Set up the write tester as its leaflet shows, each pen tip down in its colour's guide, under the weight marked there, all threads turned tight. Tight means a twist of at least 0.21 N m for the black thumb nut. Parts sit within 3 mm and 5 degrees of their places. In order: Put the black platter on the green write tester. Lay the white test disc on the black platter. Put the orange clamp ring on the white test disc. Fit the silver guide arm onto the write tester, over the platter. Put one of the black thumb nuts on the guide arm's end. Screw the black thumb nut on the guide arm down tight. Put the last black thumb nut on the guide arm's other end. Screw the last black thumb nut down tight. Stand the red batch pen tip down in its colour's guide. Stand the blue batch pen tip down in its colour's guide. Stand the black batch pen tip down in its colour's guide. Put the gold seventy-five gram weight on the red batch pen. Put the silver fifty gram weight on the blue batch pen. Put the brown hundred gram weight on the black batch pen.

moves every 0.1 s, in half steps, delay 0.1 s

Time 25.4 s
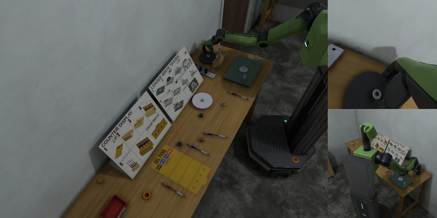C553 R550811607504600495436507576043t515518624i523576625m506576625r490540566e636761571

R500534500500496500500
R500520500
hold
hold
Rt500505500i500496500m500496500
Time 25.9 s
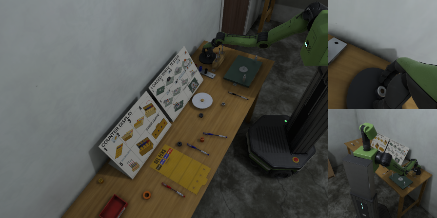C553 R550817607504600495434507575043t515518624i523576625m506576625r490540566e635761570

hold
Rt500505500i500496500m500496500
Rt500504500i500496500m500496500
Rt500504500i500496500m500496500
Rt500504500i500496500m500496500
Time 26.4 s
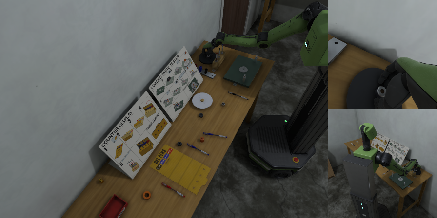C553 R550817607504600495434506575032t515524624i523572625m506570625r490540566e636761570

Rt500504500i500496500m500496500
Rt500504500i500496500m500496500
Rt500504500i500496500m500496500
Rt500504500i500496500m500496500
Rt500499500i500501500m500496500
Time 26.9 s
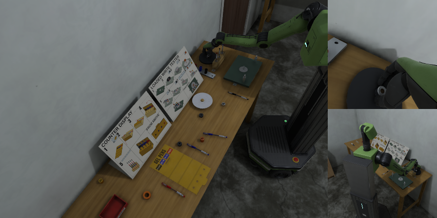C553 R550817607504600495434507575022t515529625i524567625m506564625r490540566e636761570

Ri500502500m500498500
Rt500509497i500497499m500497498r500500499
Rt501519494i499492498m500493497r500500497
Rt502524492i499489497m500490496
R500500500i499492498r500500497
R500498500m500489496r500500497
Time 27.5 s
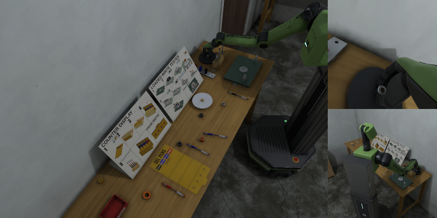C553 R550817607504600495434507575016t516532624i523563624m506563625r490540564e636761570

R500488500
R498478500500502500500m499488495r500500497
R498474500500504500500
R496474499t501519493r500501497
R498482500
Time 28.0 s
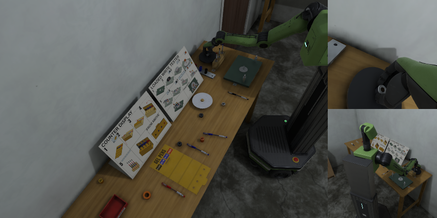C553 R550814607504600495435507576015t516533624i524563625m506563625r490540560e636761570

hold
Rr500501498
hold
hold
R500488498r500501499e498490500
